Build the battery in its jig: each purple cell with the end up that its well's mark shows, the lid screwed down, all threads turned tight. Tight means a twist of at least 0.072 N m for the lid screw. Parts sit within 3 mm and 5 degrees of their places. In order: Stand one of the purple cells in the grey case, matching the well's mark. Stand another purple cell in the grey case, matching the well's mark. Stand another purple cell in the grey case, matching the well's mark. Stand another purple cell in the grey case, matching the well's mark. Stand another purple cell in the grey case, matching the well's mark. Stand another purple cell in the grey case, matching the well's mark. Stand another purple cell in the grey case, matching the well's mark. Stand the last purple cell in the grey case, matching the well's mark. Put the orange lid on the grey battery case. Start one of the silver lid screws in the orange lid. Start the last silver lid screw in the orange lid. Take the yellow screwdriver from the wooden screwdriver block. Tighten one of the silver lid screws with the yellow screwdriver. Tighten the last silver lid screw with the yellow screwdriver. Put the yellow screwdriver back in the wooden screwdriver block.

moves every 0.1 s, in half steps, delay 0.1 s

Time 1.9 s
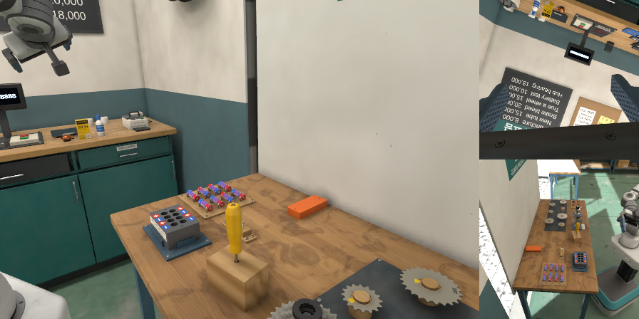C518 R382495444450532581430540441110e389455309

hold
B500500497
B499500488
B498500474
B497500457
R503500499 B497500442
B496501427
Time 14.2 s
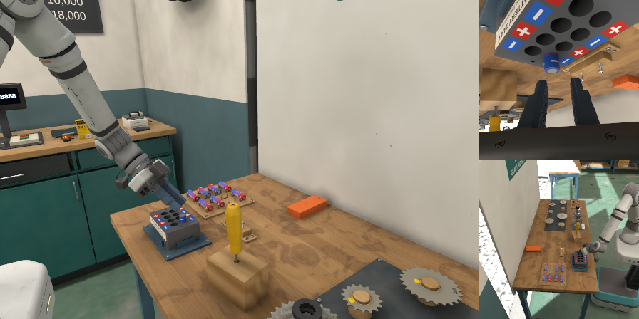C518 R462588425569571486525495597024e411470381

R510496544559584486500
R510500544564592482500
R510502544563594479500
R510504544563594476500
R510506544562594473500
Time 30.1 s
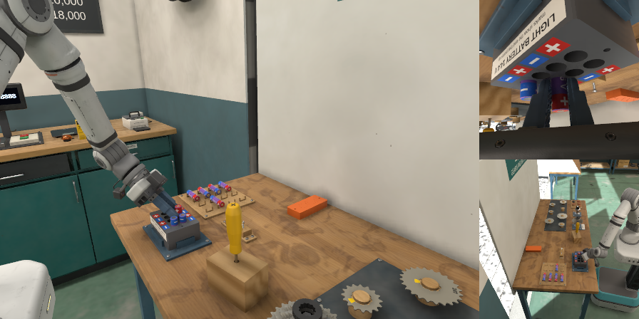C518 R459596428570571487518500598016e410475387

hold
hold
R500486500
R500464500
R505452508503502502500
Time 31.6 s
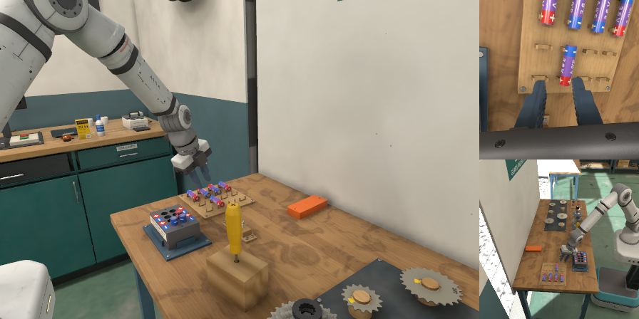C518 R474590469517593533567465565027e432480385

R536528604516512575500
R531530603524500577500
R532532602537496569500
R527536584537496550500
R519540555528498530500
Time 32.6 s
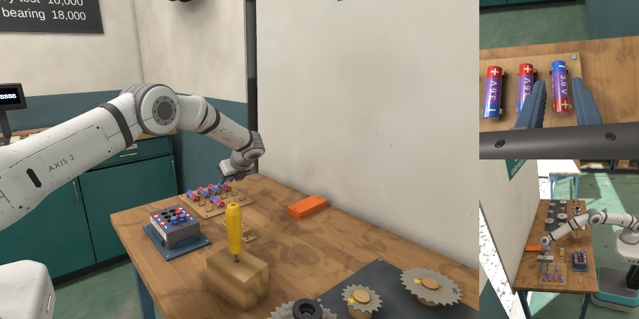C518 R486603500460571558582500557027e458521399

R500504500
R500510500
R500518500
R500522500
R498520499
R500514500
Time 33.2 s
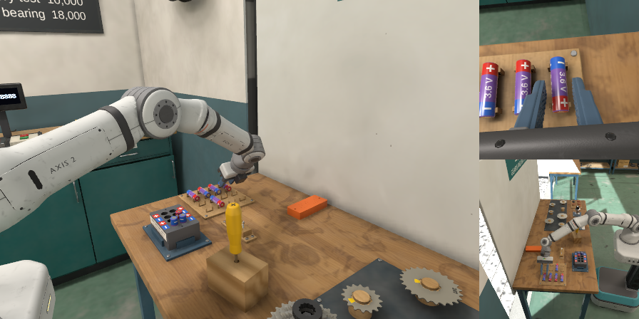C518 R486606500460571558582500557027e458523399

hold
R500502500
hold
R498500499500500500472
hold
hold
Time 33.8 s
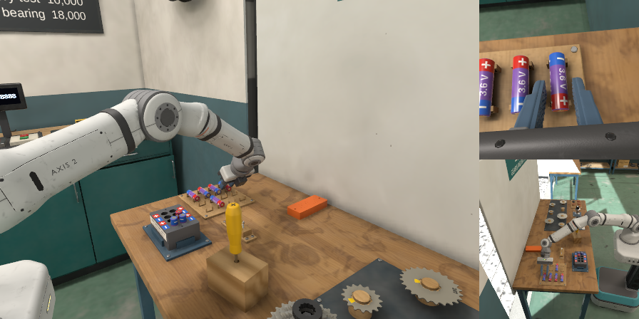C518 R486608500460571558582500557027e458525399

hold
hold
hold
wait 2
R498474499
R495446492497498498500
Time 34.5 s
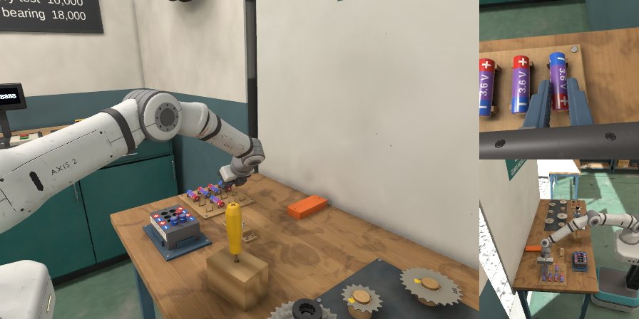C518 R486608500460571558582500557016e458525399

R483426463486498489500
R466426431473498476500
R459436405465502451500
R456448391465502428500
R455458388477496421500
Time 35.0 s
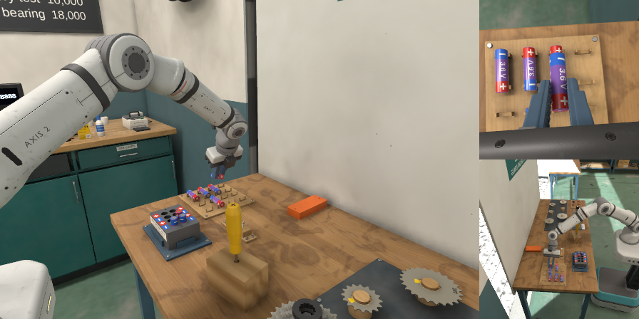C518 R480592485479588544582491557016e448500393

R454460390484486425500
R450468389478476438500
R443474385465468451500
R440480378443468456500
R445484374424472451500
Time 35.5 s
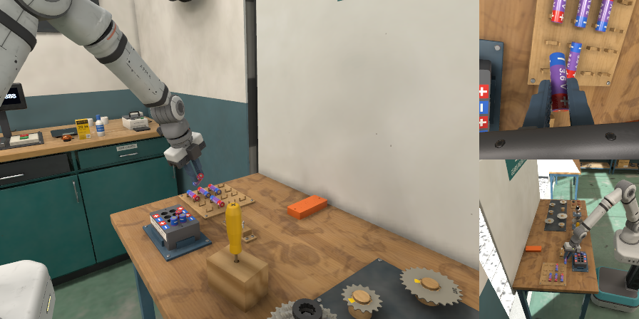C518 R467583456524594524556466576016e424471377

R450484375422472440500
R454484380429468433500
R461494399447468445500
R470510428466474464500
R483530460482484484500
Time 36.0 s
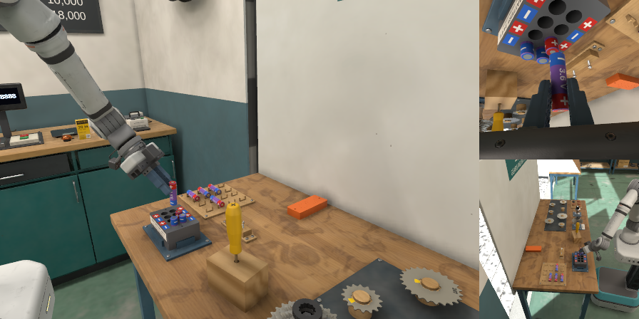C518 R455580428566574487523496597016e408466375

R492542483
R498534496
hold
hold
hold
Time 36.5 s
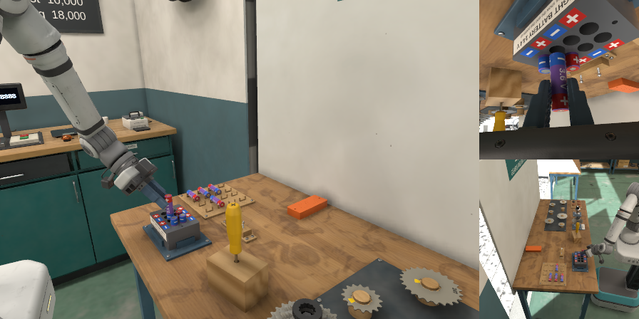C518 R454587424570571487518500598016e406469379

R499502502
R499508502
R499516502
R500522500
R500524500
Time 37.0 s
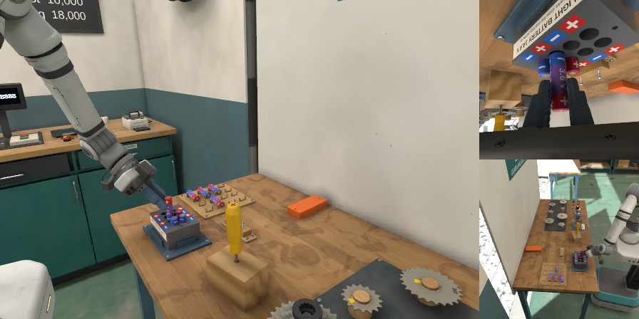C518 R454589425570571487518500598016e406470380

R500524500
R500524500
R500524500
R500518500
R500512500
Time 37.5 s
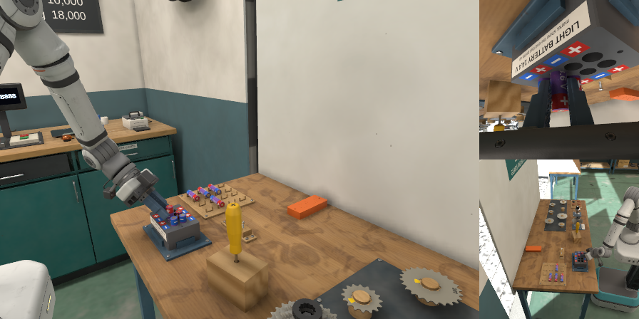C518 R454595425570571487518500598016e407473385

hold
hold
hold
R500500500500500500510
R500500500500500500507
hold
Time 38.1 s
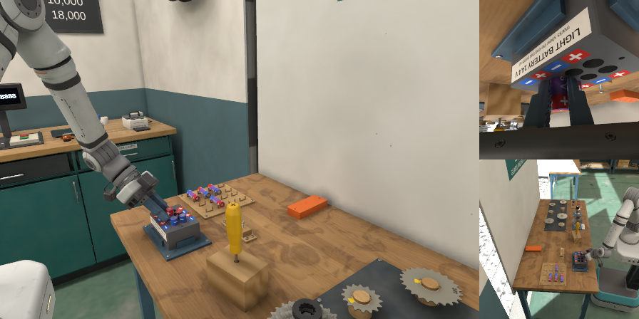C518 R454596425570571487518500598022e407474386

hold
R498486499
R500464500
R503450507503502502500
R512452522508508505500
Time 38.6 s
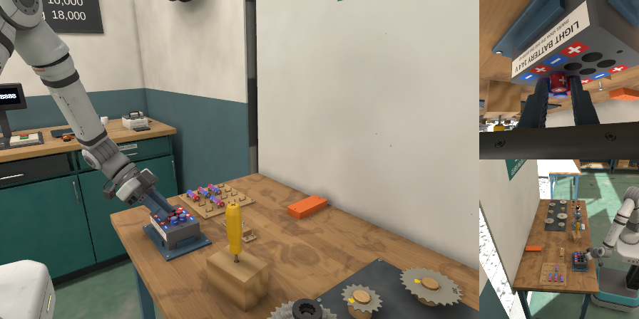C518 R454592425570571487518500598023e407471382

R520470546519518519504
R526490574532530539500
R531504596549532557500
R532510606566528564500
R534510610575524558500
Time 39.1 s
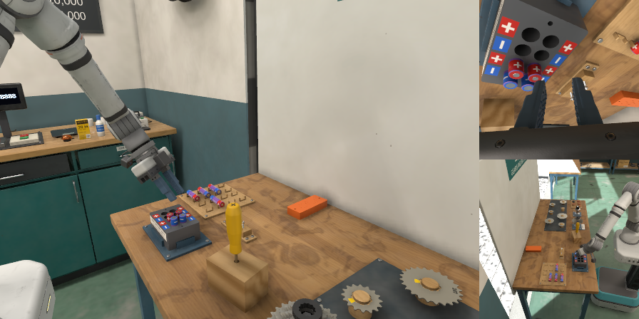C518 R459588442542591497541484590027e417470378

R537508609571526545500
R542512608553528539500
R542516601534528543500
R537522598519522555500
R530526598516514572500
